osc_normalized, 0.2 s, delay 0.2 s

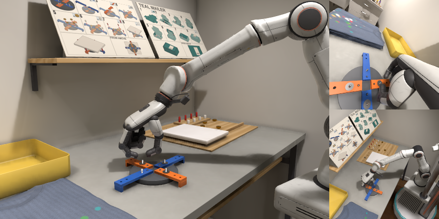R 479 488 43, 0 0 -100, 35 94 0, 10, tips 25 44 155, 25 90 157, 9 61 105, -14 58 93, -31 57 83. Base. Camera -263 913 358, 81 -56 -18, -57 -82 0

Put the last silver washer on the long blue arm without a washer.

[0.003, -0.004, 0.044, 0.018, 0.051, -0.007, 0.77, -0.001, -0.026, 0.000, 0.001, 0.022, 0.001, 0.000, 0.000, 0.000, 0.000, 0.000, 0.000, -0.003, 0.001, 0.006, 0.000, 0.000, 0.000]
